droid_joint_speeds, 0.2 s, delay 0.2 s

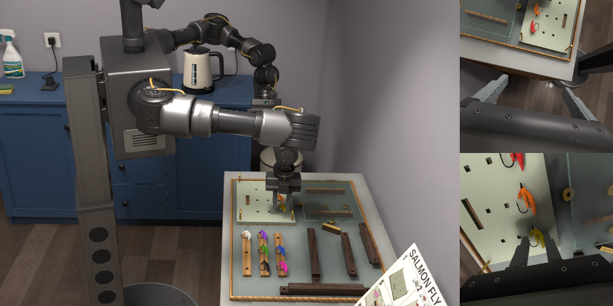R joints 87 26 -114 104 -66 -9 95, 472 -191 866, 0 0 -100, 95 -30 0, 29. L joints 93 33 -106 95 -56 19 50, 527 148 973, -12 -43 -90, -96 27 0, 110. Torso joints 795. Base. Camera -81 -1517 1850, 24 84 -48, 96 -26 1

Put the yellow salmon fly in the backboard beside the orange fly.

[0.00, 0.00, 0.00, 0.00, 0.00, 0.00, 0.00, 0.77, 0.00, 0.00, 0.00, 0.00, 0.00, 0.00, 0.00, 0.00, 0.000, 0.000, 0.000, 0.00]
